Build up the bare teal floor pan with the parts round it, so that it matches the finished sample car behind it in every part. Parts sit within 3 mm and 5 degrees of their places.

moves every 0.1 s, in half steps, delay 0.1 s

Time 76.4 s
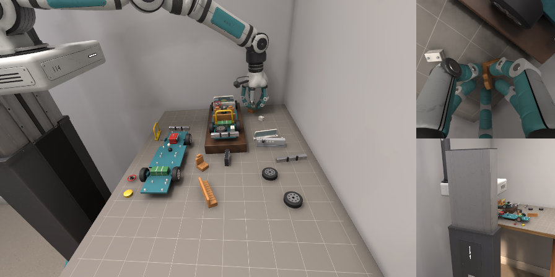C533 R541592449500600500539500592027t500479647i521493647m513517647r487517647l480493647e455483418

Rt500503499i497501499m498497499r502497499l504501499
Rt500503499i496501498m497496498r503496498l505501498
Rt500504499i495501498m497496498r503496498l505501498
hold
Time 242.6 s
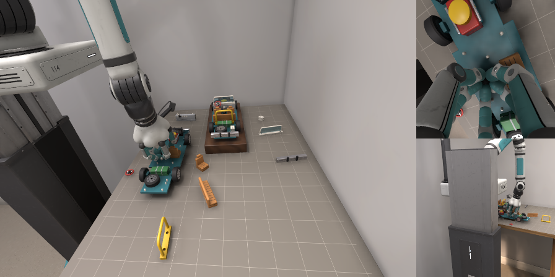C533 R451590372499596529504529404011t500487645i512496645m509511645r492511645l488496645e436430360

hold
hold
hold
R498496500
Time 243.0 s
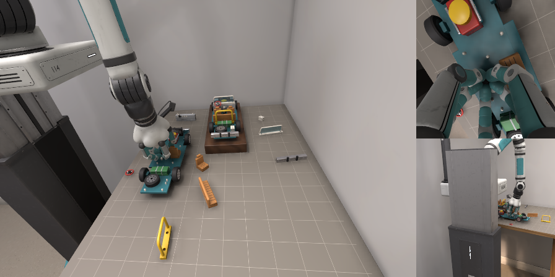C533 R451590372499596529504529404010t500488645i512496645m509511645r492511645l488496645e436430360

R498492500
R498488500
R498486500
R498490500
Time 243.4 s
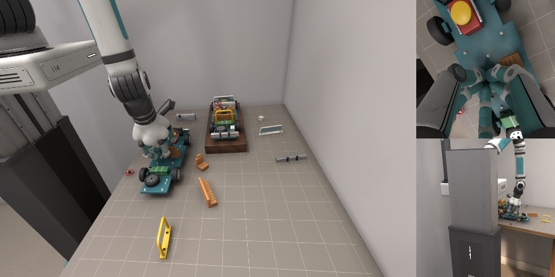C533 R451588372499596529504529404010t500488645i512496645m509511645r492511645l488496645e435429360

hold
hold
R499484498
R496472491499498496500
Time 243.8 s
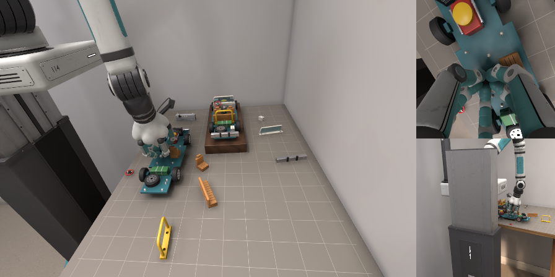C533 R451587372498596529504529404010t500488645i512496645m509511645r492511645l488496645e434428361

R493472476498484491500
R493478461496468489500
R491482451495452486500
R492486449494442484500
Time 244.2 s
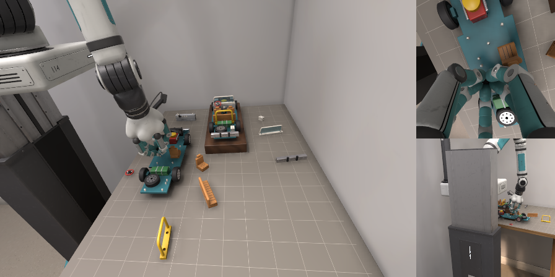C533 R450582365500596527522527406010t500488645i512496645m509511645r492511645l488496645e429423359

R490490448494438484500
R491494451491438486500
R491494451491438487500
R491496453491438487500
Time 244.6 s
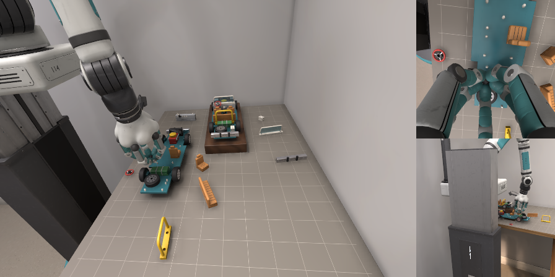C533 R448580354500597522564517426010t500488645i512496645m509511645r492511645l488496645e425421355

R491498453492436490500
R491498453492436492500
R493500453492438492500
R492500455492438492500
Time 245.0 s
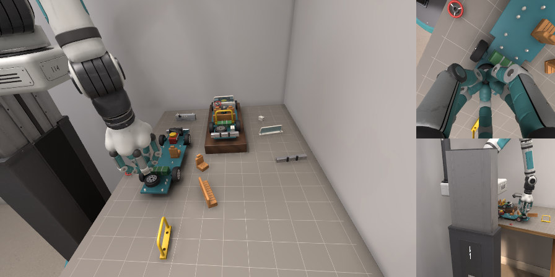C533 R447580343498599516593508464010t500488645i512496645m509511645r492511645l488496645e422421352

R490502456491436494500
R490502455491436494500
R493504453491436494500
R492504455493438496500
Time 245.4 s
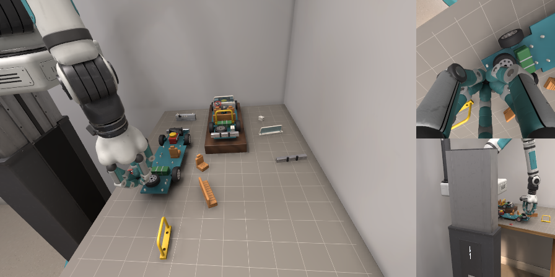C533 R445581333498600510599501511010t500488645i512496645m509511645r492511645l488496645e421422348

R490506455492438498500
R491508453490436498500
R491512453490436498500
R491514453492438498500
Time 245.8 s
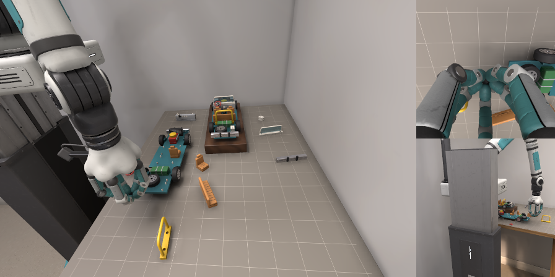C533 R444583322497600502583501556010t500488645i512496645m509511645r492511645l488496645e420424345

R491518453494440501500
R490524455494444501500
R491536459494456501500
R493544468496470499500
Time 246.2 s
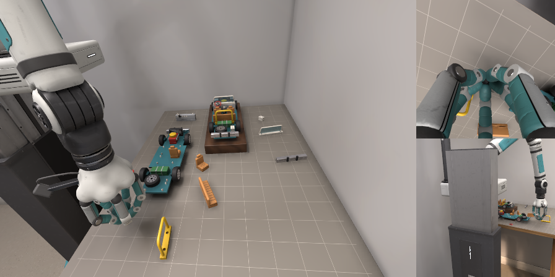C533 R442588312497600497552504586010t500488645i512496645m509511645r492511645l488496645e420428339

R496542481498484500500
R498534493498496500500
R498522501
R498512501l502500500
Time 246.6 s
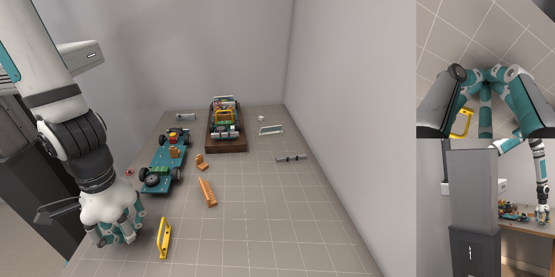C533 R441597308498600495542505590010t500488645i512496645m508511645r492511645l488496645e422436333

Rt500499500i499500500m499500499r501500499l500500501
R498500501t500496501i503499501m501502500r499502500l497499501
Rt500495501i505498501m502504501r498504501l496498501
Rt500495501i505498501l495498501
